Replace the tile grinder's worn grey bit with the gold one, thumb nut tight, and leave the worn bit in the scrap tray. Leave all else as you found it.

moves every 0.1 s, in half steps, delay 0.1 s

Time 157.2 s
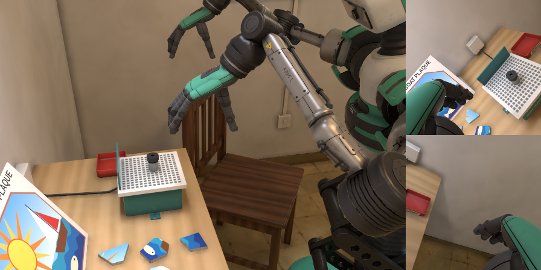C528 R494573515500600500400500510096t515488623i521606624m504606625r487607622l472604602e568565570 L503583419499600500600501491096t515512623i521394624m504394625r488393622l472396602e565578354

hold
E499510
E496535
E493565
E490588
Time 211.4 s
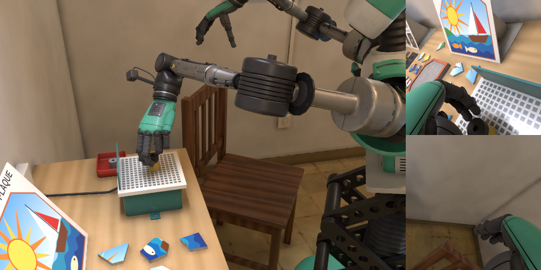C528 R512573550500600500407500535096t515488623i521606624m504606625r487607622l472604602e598565583 L471615445500600500532500595040t515481624i523426625m506426626r490460566l479461559e530556401

L500500500t500494500i500506500m500507500
L499500498500502500500t500488500i500512500m500512500
L499500498500504500500t500488500i500512500m500512500
L499500498500508500500t500496500i500506500m500506500
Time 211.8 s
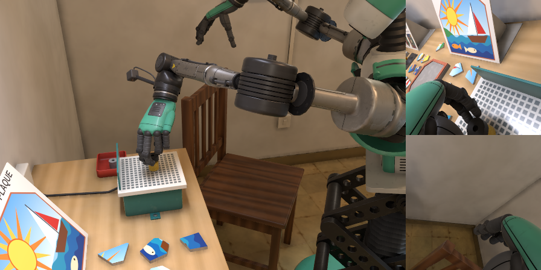C528 R512573550500600500407500535096t515488623i521606624m504606625r487607622l472604602e598565583 L471616444500600500533500594024t515473625i523434626m506434626r490460566l479461559e530556401

L500500500500530500500t500494498i500503499m500503498
L501500502500560500500t501482494i499508497m500508496r500500497l500500498e519492450
L501500502500580500500t503471489i498514495m499513494
L500498500502588499500t503470488i498516494m499514493r500500497l500500497
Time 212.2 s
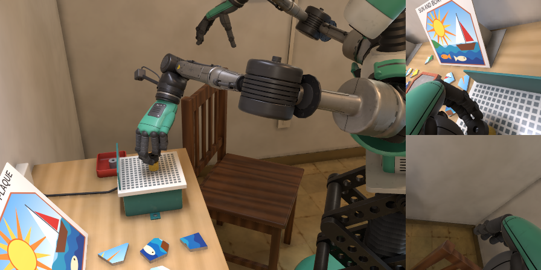C528 R512573550500600500407500535096t515488623i521606624m504606625r487607622l472604602e598566583 L471616444500600500560500580021t515472624i524435626m506436625r490460565l479461558e533556392

L500498500502588499500t503470488i498517494m499515493r500500497e534510425
L500498500500588500500r500500497l501499498
L501498502500580500500m500514494r500500497l501499498
L501498502502566499500r500500497l500499498
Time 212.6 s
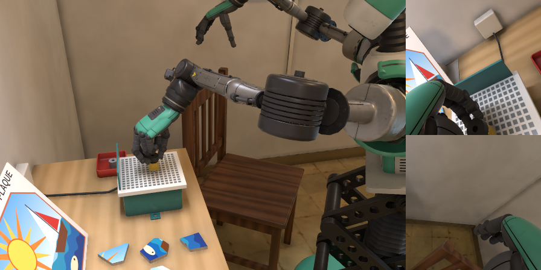C528 R512573550500600500406500535096t515488623i521606624m504606625r487607622l472604602e598565583 L471616444500600499596500528020t516471624i525435625m505438625r490460561l479460555e540559377

L501498502502558499500
L501498502501556502500r500499497l500500498e524512467
L501498502501554502500
L501498502502554499500t500471488l500499498
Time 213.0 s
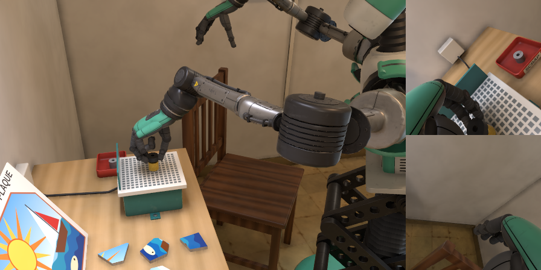C528 R512573550500600500406500535096t515488623i521606624m504606625r487607622l472604602e598565583 L471616444500600499599500485019t518471624i525436625m505438625r490459558l479459553e545562370

L501498502502554499500
L501498502500556500500t498471488i496517494r499499499l500499499
L501498504500556500500
L503498503500556500500t495471488m501512495r500498499
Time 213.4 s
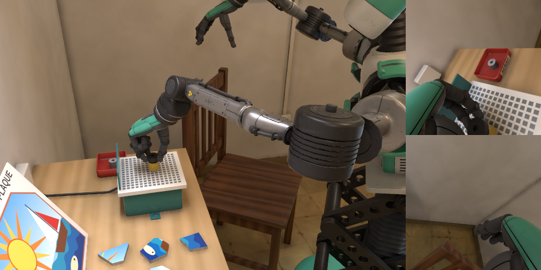C528 R512573550500600500407500535096t515488623i521606624m504606625r487607622l472604602e598565583 L471616444500600499585500448018t521470624i524436625m504439625r490458556l478458551e547565367

L503498503502546499500
L504498505502532499500
L504498505499522498500t492471488
L503498501500492500500
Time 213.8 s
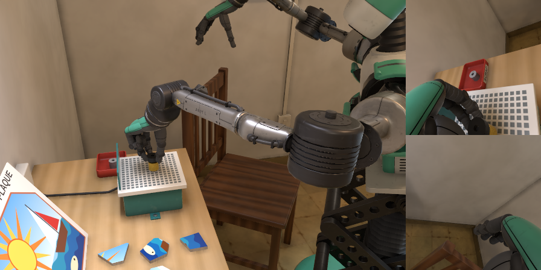C528 R512573550500600500407500535096t515488623i521606624m504606625r487607622l472604602e598565583 L471616444499600500567501426018t522470624i523435625m504440625r490457556l478458551e547567367

Lt490471488m502510495
hold
Lt489471488
hold
Lt494484495i499510497m500506497
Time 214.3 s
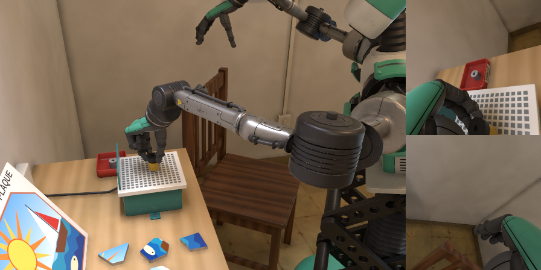C528 R512573550500600500407500535096t515488623i521606624m504606625r487607622l472604602e598565583 L471616444499600501571501430019t521471624i524435625m505439625r490457556l478458551e547567367

L503498503497500497500t500498500i500501500m500501500
Lt500501500i500499500m500499500
L503498503499502498500t500501500i499499500m500498500
Lt499501500i499498500m500497500
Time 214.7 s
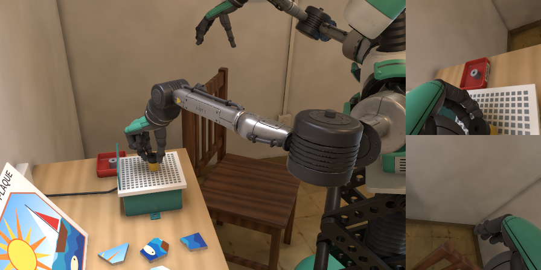C528 R512573550500600500407500535096t515488623i521606624m504606625r487607622l472604602e598565583 L471616444500600500571500430022t522473624i524433626m505438625r490457556l478458551e547567367

L503500501t499502500i500498500m500497500
L503488501t497507500i500493500m501490500r500501502l500501501
L500464500t495512500i500488500m501483499r500502506l500500503
L504432499t495516500i500484500m501480500r500501504l500501504
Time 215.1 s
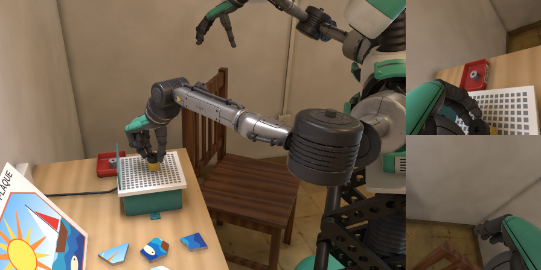C528 R512573550500600500407500536096t515488623i521606624m504606625r487607622l472604602e598565583 L471612444500600500571500430038t520480624i524426626m505427625r490458558l478459552e547566367

L514404497t496511500i500490500m501488500r500503504
L526394494m501496500r500502504l501502505e508474499
L538404492l501502503e514476492
L541426491l501501503
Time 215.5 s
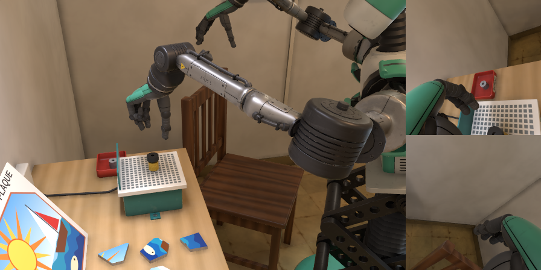C528 R512573550500600500407500535096t515488623i521606624m504606625r487607622l472604602e598565583 L476592443500600500571500430060t516490624i524416626m507415625r490461564l479461558e549562366

L540448491t499500500r500500502l500500502
L528468494r500499501
L512484498r500499501
L503496501
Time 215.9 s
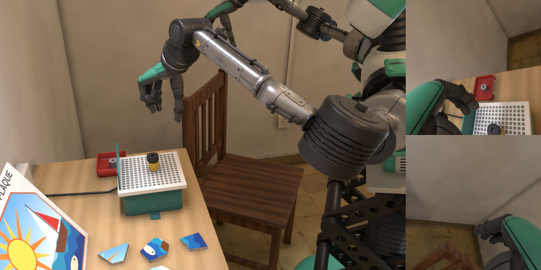C528 R512573550500600500407500535096t515488623i521606624m504606625r487607622l472604602e598565583 L482584442500600500571500430060t515491624i524416626m507415625r490460565l479461560e551561364

L501500502
hold
hold
hold
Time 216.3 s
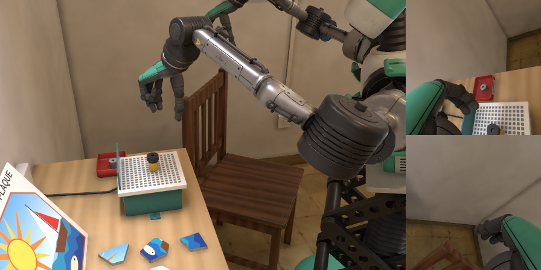C528 R512573550500600500407500535096t515488623i521606624m504606625r487607622l472604602e598565583 L482584442500600500571499430060t515491624i524416626m507415625r490460566l479461560e551561365

hold
hold
hold
hold
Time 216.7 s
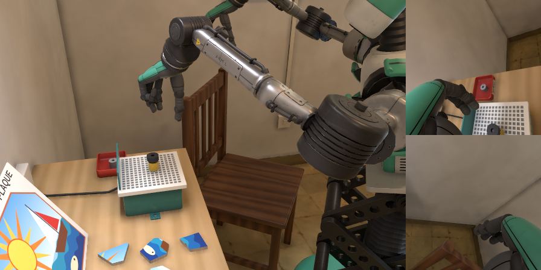C528 R512573550500600500407500535096t515488623i521606624m504606625r487607622l472604602e598565583 L482584442500600500571499430060t515491624i524416626m507415625r490460566l479461560e551561365

hold
hold
hold
hold
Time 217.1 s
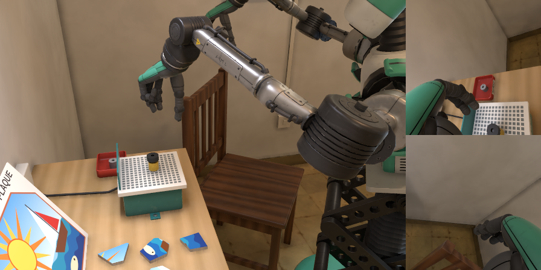C528 R512573550500600500407500535096t515488623i521606624m504606625r487607622l472604602e598565583 L482584442500600500571499430060t515491624i524416626m507415625r490460566l479461560e551561365

done
